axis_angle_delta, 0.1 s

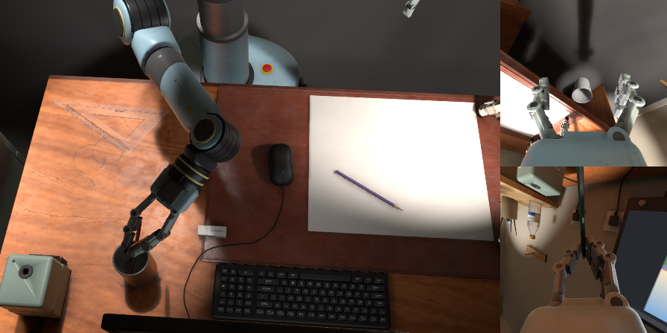R 580 -652 1001, 11 -92 -38, 94 22 -25, 7. L 500 241 870, 0 0 -100, 0 100 0, 104. Camera 909 -666 1850, -33 28 -90, 66 75 -1

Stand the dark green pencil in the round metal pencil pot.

right position: 1.4 -3.3 0.6; rotation: -0.89 -0.45 0.01 7.3; gripper: 0.0
left position: 0.0 0.0 0.0
